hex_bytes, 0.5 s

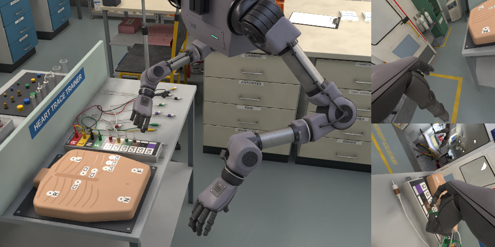R -195 969 1395, -38 90 -21, 15 -17 -98, 12, tips 15 27 108, 23 65 109, 5 44 74, -11 40 66, -27 38 59. L 64 903 854, 0 100 0, 83 0 55, 96, tips 15 12 123, 26 -105 124, 5 -106 125, -16 -106 122, -40 -102 103. Base. Camera 1044, 0 56 83, 100 1 0

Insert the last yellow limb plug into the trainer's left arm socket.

8286597F292DBEB970DFD800800800800800800800800800800800800800800800800800800800800800000800800800800800800800800800800800800800800800800800800
